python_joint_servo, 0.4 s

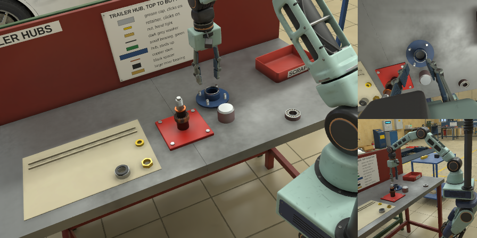R joints 4 40 -3 79 3 61 7, 610 -62 974, 1 0 -100, -25 -97 0, 56. Torso joints 358. Base. Camera -215 567 1619, 68 -39 -62, -59 -80 -13
arm.servo_j([0.068, 0.690, -0.060, 1.373, 0.045, 1.066, 0.120])
arm.gripper.move(0.056)
torso.move(0.358)
base.move(0.000, 0.000, 0.000)

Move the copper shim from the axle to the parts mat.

arm.servo_j([-0.062, 0.559, -0.052, 1.422, 0.029, 1.153, 0.262])
